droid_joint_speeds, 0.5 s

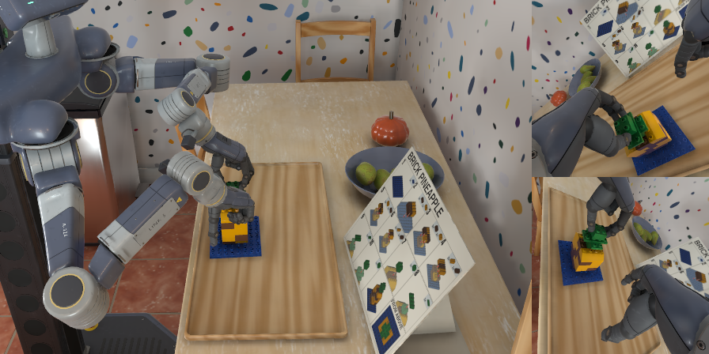R joints 66 64 -72 115 78 -79 -9, 424 -177 905, 0 0 -100, 64 77 0, 58, tips 15 -3 125, 15 97 125, 6 44 74, -10 40 66, -22 39 60. L joints 14 83 -85 112 47 -102 94, 423 -5 909, 1 -1 -100, -100 -5 -1, 25, tips 15 -27 124, 23 -67 126, 6 -68 125, -10 -43 56, -22 -42 51. Torso joints 493. Base. Camera 512 -1270 1734, 0 84 -54, 100 -1 -2

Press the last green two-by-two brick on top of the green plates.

[0.00, 0.00, 0.00, 0.00, 0.00, 0.00, 0.00, 0.39, 0.000, 0.000, 0.000, 0.000, 0.000, 0.000, 0.000, 0.000, 0.000, 0.000, 0.000, 0.000, 0.000, 0.000, 0.000, 0.01, -0.03, -0.04, 0.00, -0.06, 0.03, 0.01, 0.89, 0.000, 0.000, 0.000, 0.000, 0.000, 0.000, 0.000, 0.000, 0.000, 0.000, 0.000, 0.000, 0.000, 0.000, 0.000, 0.000, 0.000, 0.000, 0.000]
